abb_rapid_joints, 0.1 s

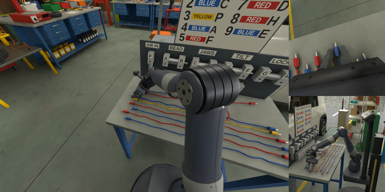R joints -32 37 78 39 51 -79, 473 388 19, 0 58 -82, 100 0 0, 27. Torso joints 325. Base. Camera 17 178 531, 66 20 -73, 29 -96 0
MoveAbsJ [-32.2,36.7,78.1,38.6,51.4,-78.6], vmax, fine, tool0;
g_MoveTo 26.5;
Set_torso [325.3];
Set_base [0.0,0.0,0.0];

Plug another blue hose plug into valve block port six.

MoveAbsJ [-32.2,36.8,78.2,38.6,51.4,-78.6], vmax, fine, tool0;
g_MoveTo 0.0;
Set_base [0.1,0.0,0.0];
